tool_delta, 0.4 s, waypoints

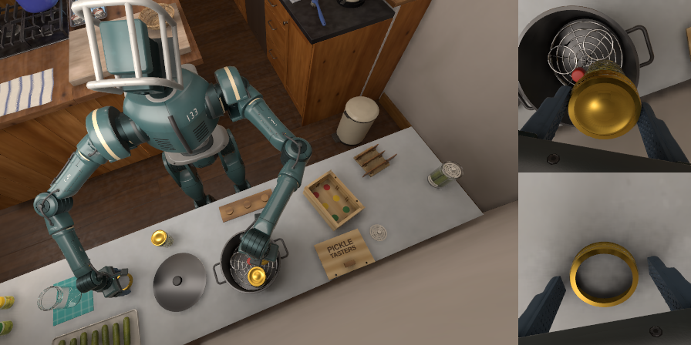R -669 1111 17, -1 100 0, 59 1 -81, 91. L -52 838 98, 0 100 0, 97 0 -26, 71. Base. Camera 1130, -6 90 42, 100 7 0

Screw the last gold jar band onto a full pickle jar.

R500500503500500500469 L500500499500500500489
